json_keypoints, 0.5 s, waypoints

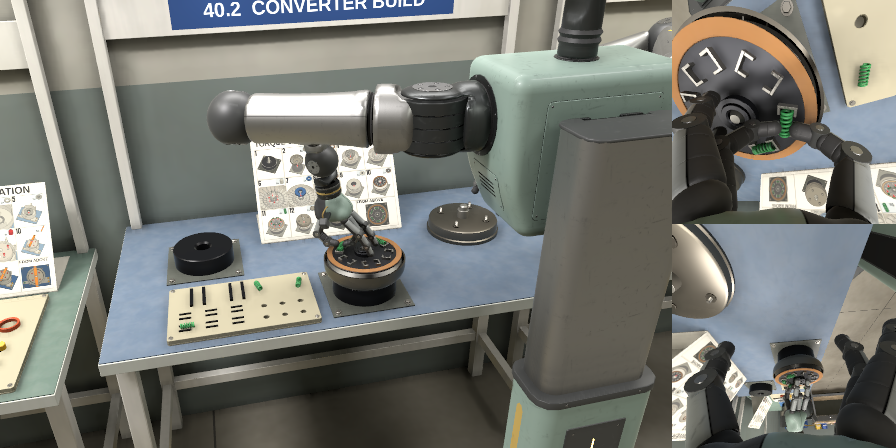R 431 -72 181, -2 34 -94, -100 0 2, 119, tips 0 -69 145, 23 103 129, 0 67 147, -23 103 129. L 424 311 102, -2 -18 -98, 50 85 -17, 8, tips 0 15 129, 23 -77 145, 0 -10 131, -23 -78 145. Base. Camera -803 591 827, 87 -19 -47, -22 -97 -2
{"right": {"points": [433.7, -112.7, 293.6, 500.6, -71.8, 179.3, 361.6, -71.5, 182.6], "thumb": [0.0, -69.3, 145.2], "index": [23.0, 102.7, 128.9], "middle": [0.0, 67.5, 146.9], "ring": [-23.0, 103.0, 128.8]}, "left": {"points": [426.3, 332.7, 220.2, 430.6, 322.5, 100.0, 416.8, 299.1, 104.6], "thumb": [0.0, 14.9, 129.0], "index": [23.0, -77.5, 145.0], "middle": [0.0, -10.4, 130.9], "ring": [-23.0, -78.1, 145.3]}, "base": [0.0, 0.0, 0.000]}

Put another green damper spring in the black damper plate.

{"right": {"points": [434.3, -113.3, 293.0, 500.9, -72.3, 178.6, 362.5, -71.9, 181.9], "thumb": [0.0, -69.1, 145.3], "index": [23.0, 103.0, 128.9], "middle": [0.0, 67.4, 147.0], "ring": [-23.0, 103.0, 128.0]}, "left": {"points": [436.0, 327.8, 216.6, 430.6, 318.9, 96.6, 420.7, 301.8, 100.0], "thumb": [0.0, 9.1, 125.9], "index": [23.0, -78.1, 145.1], "middle": [0.0, -2.2, 126.6], "ring": [-23.0, -77.7, 145.4]}, "base": [0.1, -0.7, 0.000]}
